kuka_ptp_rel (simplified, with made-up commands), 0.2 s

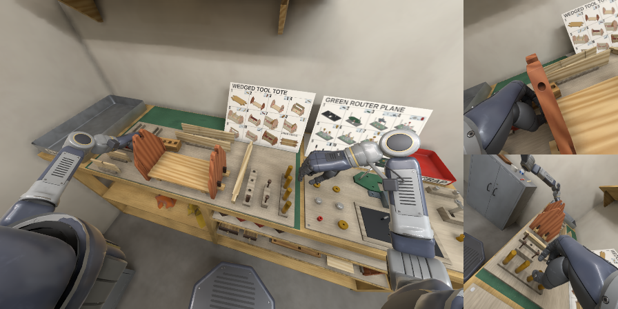R joints 54 49 -48 95 91 -105 -57, 424 -195 174, 0 18 -98, 4 98 18, 11, tips 15 29 124, 15 66 125, 7 43 74, -10 40 66, -21 39 59. L joints 83 65 -79 68 104 -54 -31, 530 461 104, 17 -34 -92, -97 8 -21, 0, tips 15 -35 124, 16 -57 125, 7 -45 64, -11 -43 57, -22 -41 52. Torso joints 625. Base. Head 9 49. Camera 110 13 624, 65 10 -75, 15 -99 0

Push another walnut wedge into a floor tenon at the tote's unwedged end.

R: PTP_REL {A1 0.04, A2 0.04, A3 0.05, A4 0.12, A5 0.08, A6 -0.05, A7 0.11}
R: GRIP(11.2)
L: PTP_REL {A1 -3.07, A2 3.37, A3 -0.99, A4 -2.27, A5 -0.84, A6 -2.36, A7 4.29}
L: GRIP(0.0)
